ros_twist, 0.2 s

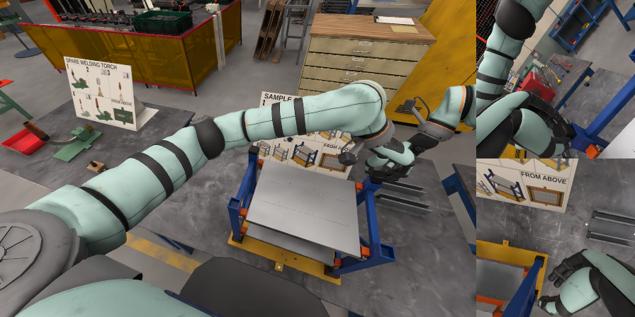R 508 -258 992, -76 54 -37, 27 -26 -93, 24, tips 13 21 105, 18 58 105, 4 58 105. L 428 -199 1050, 8 -16 -98, 0 99 -16, 21, tips 12 -22 104, 18 -56 105, 3 -56 105. Base. Head 19 46. Camera 120 24 1392, 58 23 -78, 33 -94 -3

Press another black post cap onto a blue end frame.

right_twist: {linear: {x: 0.000, y: 0.000, z: 0.000}, angular: {x: 0.00, y: 0.00, z: 0.00}}
right_gripper: {position: 0.024}
right_thumb: {thumb_x: 0.000, thumb_y: 0.000, thumb_z: 0.000}
right_index: {index_x: 0.000, index_y: 0.000, index_z: 0.000}
right_middle: {middle_x: 0.000, middle_y: 0.000, middle_z: 0.000}
left_twist: {linear: {x: 0.001, y: -0.001, z: -0.002}, angular: {x: 0.18, y: -0.19, z: 0.00}}
left_gripper: {position: 0.006}
left_thumb: {thumb_x: 0.000, thumb_y: 0.000, thumb_z: 0.000}
left_index: {index_x: 0.000, index_y: 0.000, index_z: 0.000}
left_middle: {middle_x: 0.000, middle_y: 0.000, middle_z: 0.000}
cmd_vel: {linear: {x: 0.000, y: 0.000}, angular: {z: 0.00}}
head: {pan: 0.00, tilt: 0.00}
